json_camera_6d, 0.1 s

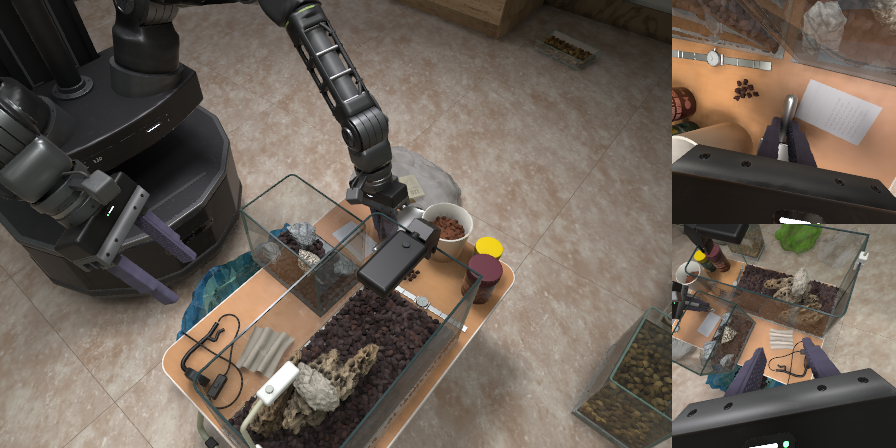R -218 68 639, 50 61 62, -17 77 -62, 57. L 111 30 991, 23 75 62, -70 -31 64, 14. Camera 1079, -2 -63 -77
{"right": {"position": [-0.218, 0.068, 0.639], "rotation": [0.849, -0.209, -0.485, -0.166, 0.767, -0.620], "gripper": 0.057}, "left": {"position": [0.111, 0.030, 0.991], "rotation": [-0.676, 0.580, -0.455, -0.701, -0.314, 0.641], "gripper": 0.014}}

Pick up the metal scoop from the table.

{"right": {"position": [-0.218, 0.068, 0.639], "rotation": [0.849, -0.209, -0.485, -0.166, 0.767, -0.620], "gripper": 0.057}, "left": {"position": [0.109, 0.022, 0.983], "rotation": [-0.676, 0.568, -0.469, -0.704, -0.312, 0.637], "gripper": 0.000}}
